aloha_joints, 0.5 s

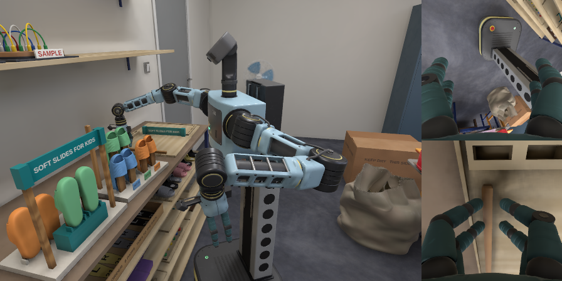R joints 100 58 -121 60 -72 76 -64, 520 -487 32, -5 3 -100, -47 -88 0, 21, tips 19 -19 131, 19 18 131, -19 19 131, -19 -18 131. L joints 104 118 -95 123 -68 105 -78, 242 413 138, -13 -37 -92, 6 -93 36, 112, tips 19 66 131, 19 -66 131, -19 -66 131, -19 66 131. Torso joints 657. Base. Camera 399 956 594, -25 -90 -37, -96 27 -2
[1.821, 2.062, -1.654, 2.145, -1.194, 1.839, -1.356, 1.00, 0.019, 0.066, 0.131, 0.019, -0.066, 0.131, -0.019, -0.066, 0.131, -0.019, 0.066, 0.131, 1.750, 1.011, -2.116, 1.044, -1.257, 1.330, -1.124, 0.19, 0.019, -0.019, 0.131, 0.019, 0.018, 0.131, -0.019, 0.019, 0.131, -0.019, -0.018, 0.131, 0.657, 0.000, 0.000, 0.000]

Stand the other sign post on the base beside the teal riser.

[1.821, 2.061, -1.654, 2.145, -1.194, 1.839, -1.355, 1.00, 0.019, 0.066, 0.131, 0.019, -0.066, 0.131, -0.019, -0.066, 0.131, -0.019, 0.066, 0.131, 1.729, 1.007, -2.116, 1.034, -1.254, 1.313, -1.131, 0.10, 0.019, -0.013, 0.131, 0.019, 0.013, 0.131, -0.019, 0.012, 0.131, -0.019, -0.012, 0.131, 0.657, 0.000, 0.000, 0.000]
